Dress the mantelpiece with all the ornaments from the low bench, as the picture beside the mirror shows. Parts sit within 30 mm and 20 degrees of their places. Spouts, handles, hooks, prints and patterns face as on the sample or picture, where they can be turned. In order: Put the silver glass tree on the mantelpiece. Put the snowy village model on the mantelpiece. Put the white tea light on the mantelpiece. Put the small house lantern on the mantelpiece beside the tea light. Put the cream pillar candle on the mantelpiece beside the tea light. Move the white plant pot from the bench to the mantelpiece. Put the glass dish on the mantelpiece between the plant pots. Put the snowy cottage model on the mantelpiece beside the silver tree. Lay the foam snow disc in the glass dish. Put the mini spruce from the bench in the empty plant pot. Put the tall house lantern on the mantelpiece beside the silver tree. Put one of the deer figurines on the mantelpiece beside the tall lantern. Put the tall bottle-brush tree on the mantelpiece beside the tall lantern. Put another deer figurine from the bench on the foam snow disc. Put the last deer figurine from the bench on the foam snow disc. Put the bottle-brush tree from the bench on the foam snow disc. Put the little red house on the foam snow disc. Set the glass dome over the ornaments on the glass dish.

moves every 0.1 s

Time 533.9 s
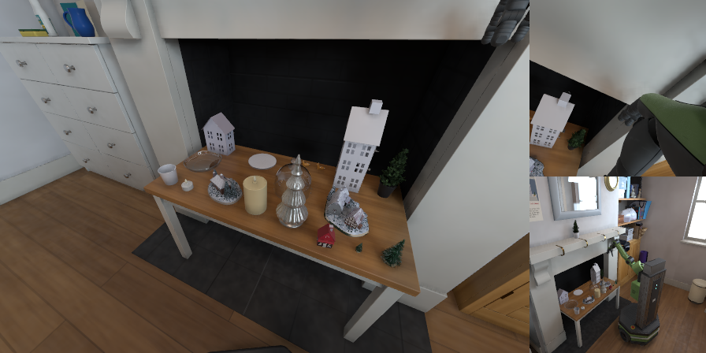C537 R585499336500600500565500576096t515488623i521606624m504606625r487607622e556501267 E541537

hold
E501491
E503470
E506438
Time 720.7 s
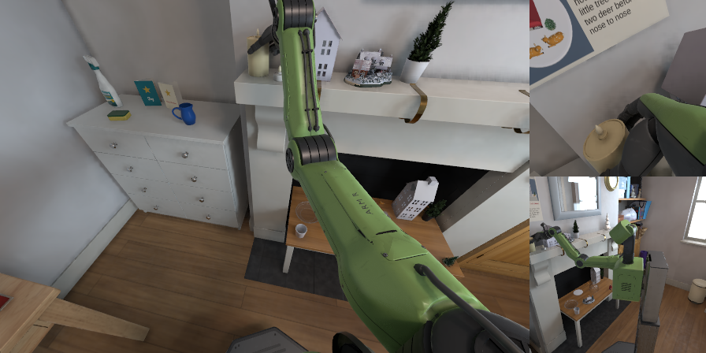C545 R497531423432550554562500578065t515505625i523585626m507585626r490544555e524563329 E486545

Rt500498500i500504500m500503500
Rt500497500i500504500m500504500
Rt500490500i500511500m500513500r500498504
Rt500492500i500510500r500499505
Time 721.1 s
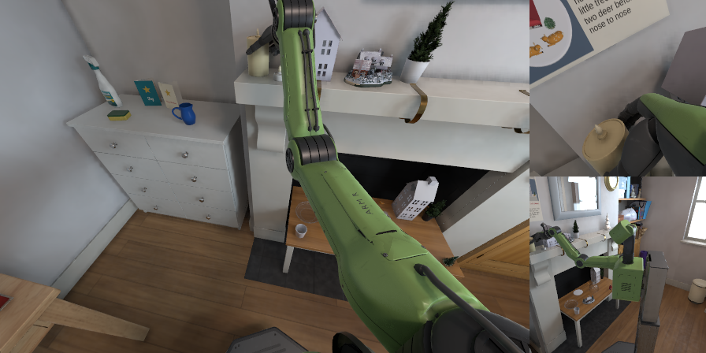C545 R497531423432550554562500578082t515497625i523594626m507594626r490542557e524563329 E486545

Rr500499505
Rr500499506
R500499500i501501500
R500493500r500499504
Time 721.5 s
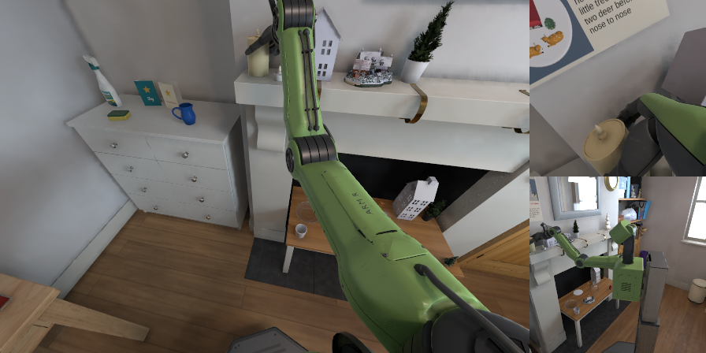C545 R497531423432550554562500578088t515495625i524599626m507598626r490541564e524562329 E486545

R500485500r500499502
R500477500
R500472499
R501467495501500500500
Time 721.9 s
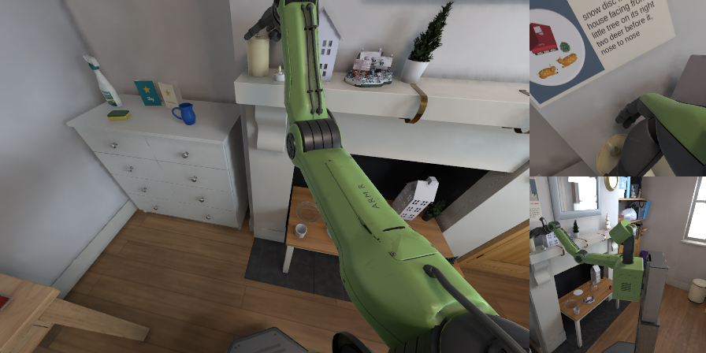C545 R497520423432550554562500578088t515495625i524599626m507598625r490540566e524554329 E486545

R502467490
R504481481502500499500
R505497473503500499500t500504500i500497500m500496500
R506510469502500499500i500496500
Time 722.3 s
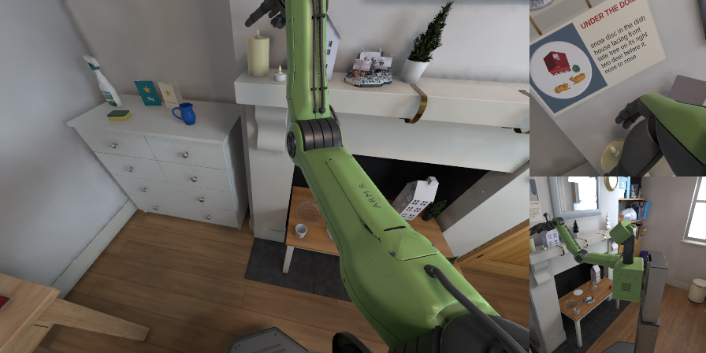C545 R499514414432548555562497579084t515497625i524597626m507596625r490540566e524553329 E486545

R505515467502500499500
R504519464t500506501i500498500m500497500
R503522461501499499500t500500499m500499500
R502527459500499499500t500507501i500498501m500496500
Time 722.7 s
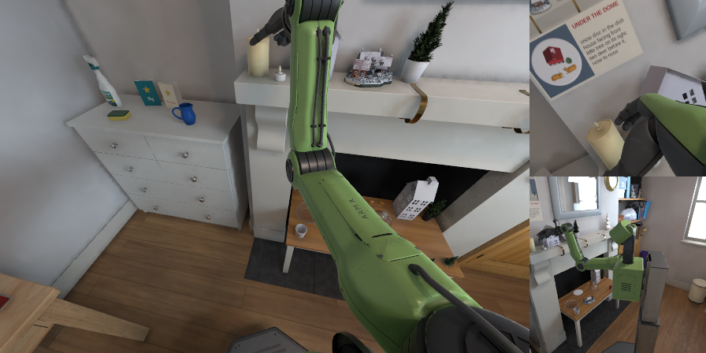C545 R501522398433548556562494579077t515501625i524594626m507593625r490540566e525569328 E486545

R502532459498499500500t500498500i500500499m500501500
R503535460t500497500
R503537461t500496499i500501499
R504538463498500500500
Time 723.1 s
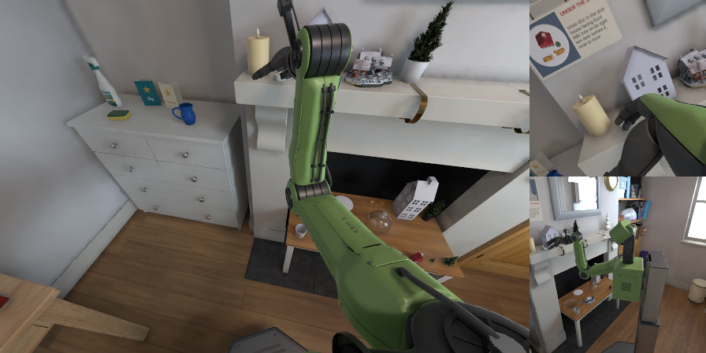C545 R503537381432548555561496579079t515500625i524594625m507594625r490540566e526586323 E486545

R506540465
R507543468497501500500
R508545472497501500500
R509547478497502499500
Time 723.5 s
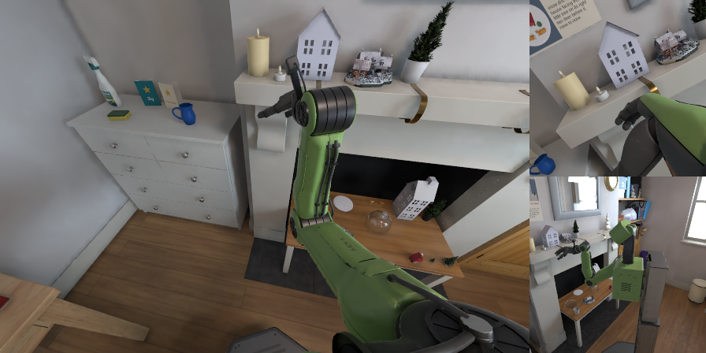C545 R507556368433550555563499578080t515499624i524594625m507594625r490540566e529603313 E486545

R511548483497502499500
R513549488496503498500
R514549491496503498500
R515549495496504498500
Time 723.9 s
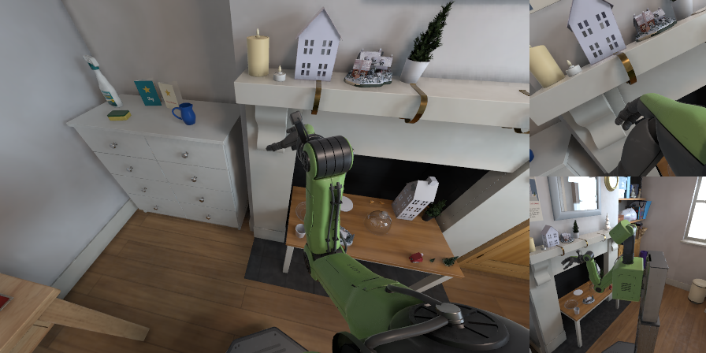C545 R513577363437554555566501575080t515499624i524594625m507594625r490540566e538620298 E486545

R515549497496504498500
R516549500497503498500
R516549502497503497500
R517549503497503497500
